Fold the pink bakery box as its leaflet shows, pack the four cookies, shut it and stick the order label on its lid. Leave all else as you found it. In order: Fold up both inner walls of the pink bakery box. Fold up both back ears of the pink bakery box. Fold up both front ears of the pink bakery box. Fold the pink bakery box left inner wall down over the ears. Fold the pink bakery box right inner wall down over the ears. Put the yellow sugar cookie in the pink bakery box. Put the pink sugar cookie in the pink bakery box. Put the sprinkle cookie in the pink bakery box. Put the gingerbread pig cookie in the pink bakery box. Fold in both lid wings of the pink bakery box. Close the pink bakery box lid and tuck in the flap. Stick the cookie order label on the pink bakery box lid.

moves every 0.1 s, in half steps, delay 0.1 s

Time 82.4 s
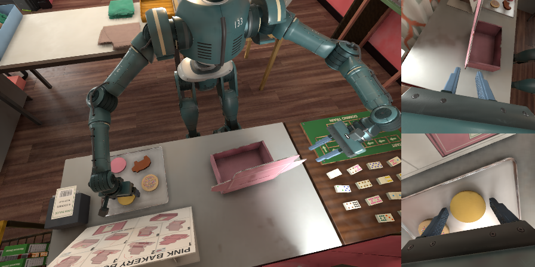C561 R418709291500600500400500492089e406638365 L597657315438577483474501597035e632621399

R500500500500500500497
hold
R500500500500500500497
hold
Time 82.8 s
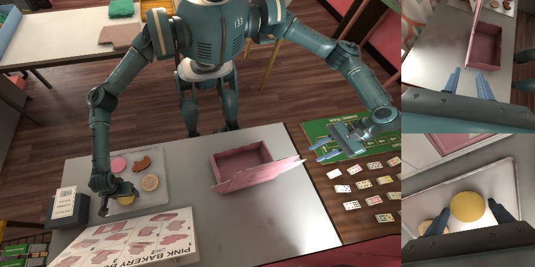C561 R418709291500600500400500492083e406638365 L597657315438577483474501597035e632621399

R500500500500500500497
hold
R500500500500500500497
hold
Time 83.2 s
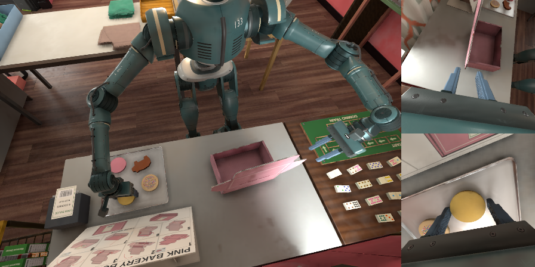C561 R418709291500600500400500492077e406638365 L597657315438577483474501597035e632621399

R500502500500500500497
hold
R500502500500500500497
hold
R500502500500500500497
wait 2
